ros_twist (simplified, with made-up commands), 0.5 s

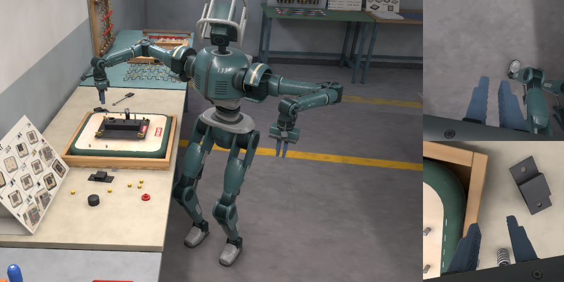R 235 -611 110, 0 -1 -100, -55 -84 1, 34. L 295 453 187, -1 -1 -100, 11 -99 1, 14. Base. Camera 1635 917 1030, -75 -44 -50, -53 85 4

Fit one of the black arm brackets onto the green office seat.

right_twist: {linear: {x: -0.025, y: -0.058, z: -0.039}, angular: {x: 0.00, y: -0.01, z: 0.22}}
right_gripper: {position: 0.057}
left_twist: {linear: {x: 0.000, y: 0.000, z: 0.000}, angular: {x: 0.00, y: 0.00, z: 0.00}}
left_gripper: {position: 0.014}
cmd_vel: {linear: {x: 0.000, y: 0.000}, angular: {z: 0.000}}
